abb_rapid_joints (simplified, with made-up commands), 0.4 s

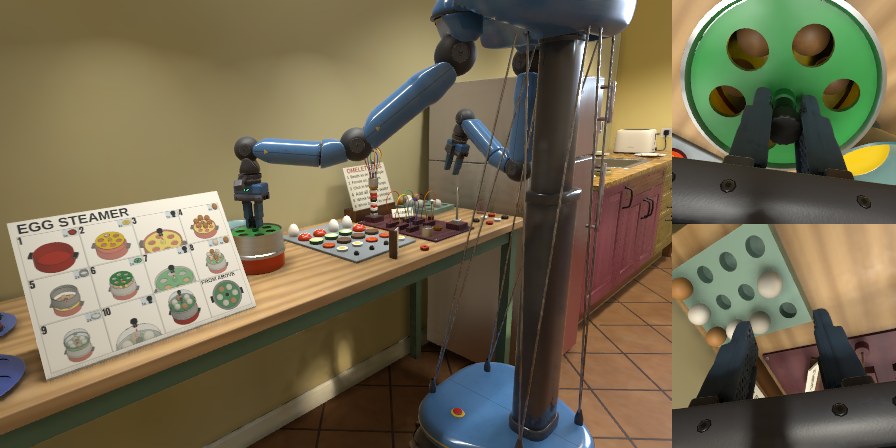R joints 8 -4 135 0 -115 -83, 418 -263 199, 29 -4 -96, -92 25 -29, 47. L joints 50 45 52 0 -97 -110, 468 676 140, 0 0 -100, 87 49 0, 24. Torso joints 809. Base. Camera -654 1272 446, 75 -61 -25, -64 -77 -5
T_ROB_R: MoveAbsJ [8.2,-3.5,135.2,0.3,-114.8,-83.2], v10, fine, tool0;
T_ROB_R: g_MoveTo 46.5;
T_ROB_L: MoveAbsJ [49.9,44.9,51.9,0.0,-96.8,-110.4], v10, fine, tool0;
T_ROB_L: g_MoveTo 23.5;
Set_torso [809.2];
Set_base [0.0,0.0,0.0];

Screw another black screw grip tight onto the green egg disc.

T_ROB_R: MoveAbsJ [7.8,-3.4,135.1,0.1,-114.9,-83.0], v10, fine, tool0;
T_ROB_L: MoveAbsJ [49.9,44.8,50.2,0.0,-95.1,-110.6], v20, fine, tool0;
T_ROB_L: g_MoveTo 0.2;
Set_base [0.0,-0.1,0.0];
